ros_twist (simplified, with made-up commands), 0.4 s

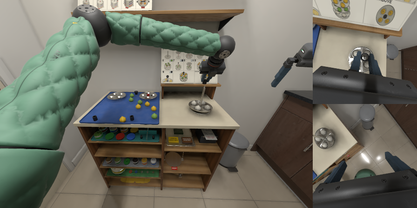R 571 -362 280, 33 -9 -94, -26 -97 0, 110. L 815 -125 215, 57 6 -82, 10 -99 0, 22. Base. Camera 148 16 397, 85 21 -49, 23 -97 -1

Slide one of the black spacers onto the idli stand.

right_twist: {linear: {x: 0.000, y: 0.002, z: 0.001}, angular: {x: 0.00, y: 0.00, z: 0.00}}
right_gripper: {position: 0.110}
left_twist: {linear: {x: 0.000, y: -0.004, z: -0.018}, angular: {x: 0.00, y: 0.00, z: 0.00}}
left_gripper: {position: 0.000}
cmd_vel: {linear: {x: 0.000, y: 0.000}, angular: {z: 0.000}}
